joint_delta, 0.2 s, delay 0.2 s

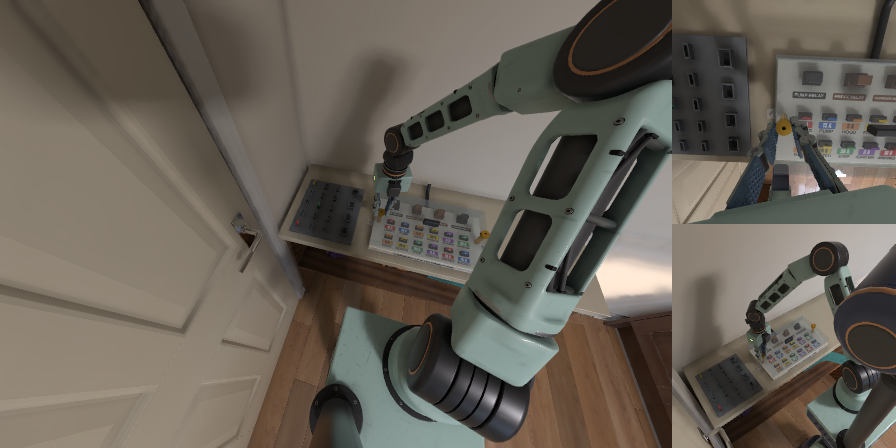R joints 12 38 37 113 -35 40 -153, 459 133 91, 0 0 -100, 32 -95 0, 24. Torso joints 439. Base. Camera -13 155 702, 52 15 -84, 28 -96 0

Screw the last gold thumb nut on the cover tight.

R475489467500531489616477 B500500500
